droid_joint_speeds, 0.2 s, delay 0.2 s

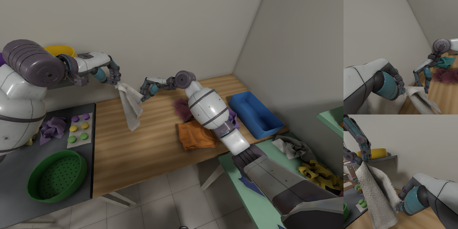R joints 47 18 -29 96 69 -62 12, 695 81 188, -24 66 -71, 85 50 18, 0, tips 22 50 154, 32 66 155, 4 59 154. L joints 49 48 -23 130 48 -73 23, 640 176 348, 29 -14 -95, -84 43 -32, 0, tips 25 -57 152, 30 -76 153, 8 -66 156. Torso joints 526. Base. Head -7 51. Camera 156 -9 695, 62 -8 -78, -12 -99 0

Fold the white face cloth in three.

[0.09, 0.19, -0.02, 0.48, -0.66, -0.28, 0.58, 1.00, 0.000, 0.000, 0.000, 0.000, 0.000, 0.000, 0.000, 0.000, 0.000, 0.04, -0.05, -0.07, -0.10, -0.13, -0.09, 0.08, 1.00, 0.000, 0.000, 0.000, 0.000, 0.000, 0.000, 0.000, 0.000, 0.000, 0.000, 0.000, 0.000, 0.00, 0.00, 0.00]
